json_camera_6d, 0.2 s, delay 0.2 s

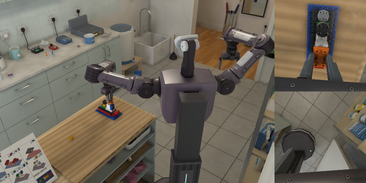R 636 -168 1880, 2 83 56, 100 -4 3, 110. L -197 60 1924, 2 83 56, 61 -46 64, 24. Base. Camera 1270, -2 -83 -56
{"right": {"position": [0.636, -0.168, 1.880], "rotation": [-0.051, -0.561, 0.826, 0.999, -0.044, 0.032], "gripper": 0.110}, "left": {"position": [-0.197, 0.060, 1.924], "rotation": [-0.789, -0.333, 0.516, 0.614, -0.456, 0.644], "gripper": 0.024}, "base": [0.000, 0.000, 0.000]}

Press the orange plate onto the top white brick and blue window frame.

{"right": {"position": [0.636, -0.168, 1.880], "rotation": [-0.051, -0.562, 0.826, 0.999, -0.043, 0.032], "gripper": 0.110}, "left": {"position": [-0.197, 0.068, 1.929], "rotation": [-0.794, -0.328, 0.511, 0.607, -0.459, 0.649], "gripper": 0.001}, "base": [0.000, 0.000, 0.000]}
